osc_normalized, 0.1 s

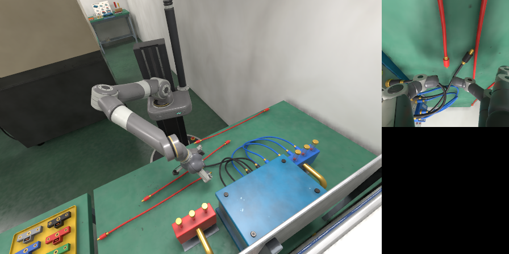R 593 173 68, -11 45 -89, -98 -19 2, 26, tips 0 -26 158, 30 120 162, 0 24 160, -30 124 157. Base. Camera 1047 119 811, -72 3 -70, 16 98 -12

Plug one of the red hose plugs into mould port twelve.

[-0.004, -0.014, -0.026, -0.002, -0.006, 0.021, 0.66, 0.000, 0.000, 0.000, 0.000, 0.014, -0.010, 0.000, 0.000, 0.000, 0.000, 0.000, 0.000, 0.000, 0.000, 0.000]
